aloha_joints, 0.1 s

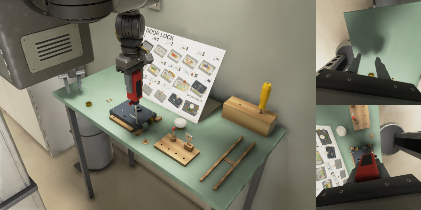R joints 90 3 -115 124 -69 -14 114, 342 -67 199, 1 0 -100, -100 -8 -1, 42. L joints 66 47 -119 116 -51 -35 41, 316 313 46, 0 0 -100, 94 -34 0, 41. Torso joints 917. Base. Camera -173 -649 659, 60 56 -57, 68 -74 0
[1.145, 0.829, -2.082, 2.030, -0.897, -0.604, 0.719, 0.38, 1.576, 0.056, -2.007, 2.171, -1.205, -0.244, 1.989, 0.38, 0.917, 0.000, 0.000, 0.000]

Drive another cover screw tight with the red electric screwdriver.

[1.143, 0.829, -2.082, 2.028, -0.894, -0.604, 0.716, 0.38, 1.582, 0.033, -1.994, 2.157, -1.210, -0.227, 2.001, 0.29, 0.918, 0.000, 0.000, 0.000]
